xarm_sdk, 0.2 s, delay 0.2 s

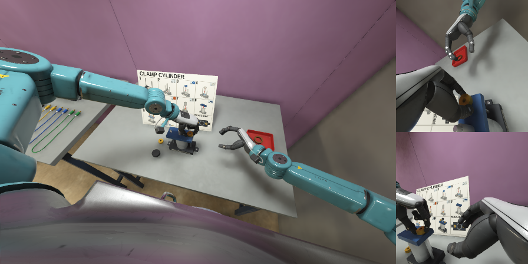R 427 -8 154, 2 87 -50, 98 9 19, 46, tips 15 17 125, 21 77 125, 4 77 125. L 427 138 142, 0 0 -100, -44 90 0, 10, tips 16 -29 124, 16 -65 125, 7 -44 66. Base. Head 14 54. Camera 102 18 634, 57 14 -81, 25 -97 0
right.set_servo_cartesian([426.6, -7.7, 153.6, 158.8, -57.5, 113.6])
right.set_gripper_position(404)
right.move_thumb(14.9, 16.5, 124.6)
right.move_index(21.1, 76.9, 125.3)
right.move_middle(4.3, 77.4, 125.0)
left.set_servo_cartesian([426.9, 137.9, 142.0, 179.7, 0.1, -154.0])
left.set_gripper_position(88)
left.move_thumb(15.6, -29.1, 123.9)
left.move_index(16.0, -64.5, 125.1)
left.move_middle(6.5, -43.7, 65.8)
base.move(0.0, 0.0, 0.0)
head.move(14.3, 54.3)

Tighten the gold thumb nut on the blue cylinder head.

right.set_servo_cartesian([426.4, -7.6, 153.6, 158.8, -57.5, 113.6])
right.set_gripper_position(410)
right.move_thumb(15.0, 15.8, 124.6)
right.move_middle(4.4, 77.5, 124.9)
left.set_servo_cartesian([427.3, 138.4, 142.0, 179.8, -0.2, -185.2])
left.set_gripper_position(0)
left.move_thumb(16.5, -41.8, 120.5)
left.move_index(18.0, -49.0, 120.4)
left.move_middle(6.5, -44.8, 62.3)
